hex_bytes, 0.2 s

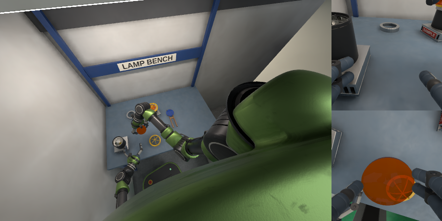R -191 804 328, 1 100 1, 71 -1 70, 69, tips 0 -43 145, 12 43 146, -12 43 146. L -259 899 222, -26 32 91, 97 3 26, 94, tips 0 56 146, 12 -55 147, -12 -55 147. Base. Camera 953, 0 85 53, 100 0 0

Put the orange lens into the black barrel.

91753779D7FE8046ED92A8008008008008008008008008008008008008008008005F7800800800800800800800800800800800800
